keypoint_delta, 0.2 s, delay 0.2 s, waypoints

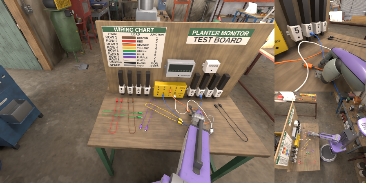R 441 817 624, -22 80 56, 94 2 35, 0, tips 15 35 122, 16 62 122, 6 36 87, -8 31 78, -18 32 70. Base. Camera 1692, 0 67 74, 100 0 0

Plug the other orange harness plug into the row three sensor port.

R496500512491500496508500502t500494500i500506500m501500500r500500499l500500500 B500500500
